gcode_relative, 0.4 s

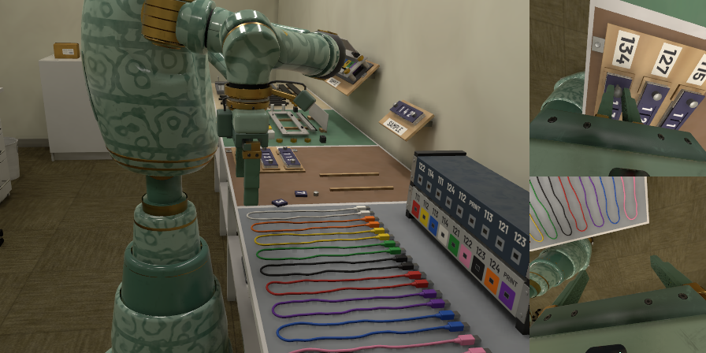R 159 -580 289, 0 0 -100, 0 -100 0, 110. L 271 445 59, 0 0 -100, 100 -1 0, 15. Base. Camera 74 -1277 557, 15 93 -34, 99 -15 3

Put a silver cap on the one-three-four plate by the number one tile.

T2 G91 G1 X0.5 Y0.2 Z-12.2 A0.0 B0.0 C0.0 S8.0
